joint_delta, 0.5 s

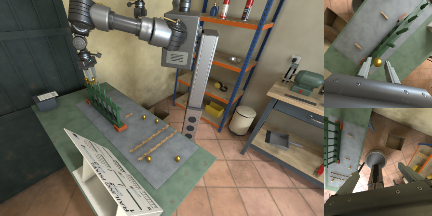R joints 156 18 -125 129 -41 42 -159, 361 -138 506, 0 0 -100, 0 -100 0, 110. L joints 105 24 -122 87 -70 23 -31, 551 244 263, -15 0 -99, 4 100 0, 38. Torso joints 906. Base. Camera -37 1026 710, 14 -79 -60, -98 -21 6

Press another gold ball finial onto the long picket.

R499499499499500500499500 L535579553717468474630500 B500500500
